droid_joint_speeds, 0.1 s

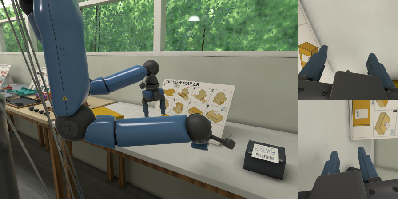R joints 33 -5 98 56 -69 -162, 521 -298 103, 75 43 -50, 44 25 86, 38. L joints -28 19 92 -2 -105 -75, 514 -5 125, 11 -2 -99, -97 21 -11, 78. Torso joints 736. Base. Camera -34 -706 405, 57 79 -23, 81 -59 1

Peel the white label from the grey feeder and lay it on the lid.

[-0.01, -0.01, 0.01, -0.01, 0.01, 0.01, 0.59, 0.01, -0.01, 0.01, 0.01, 0.00, -0.01, 0.17, 0.000, 0.153, -0.159, -0.25]
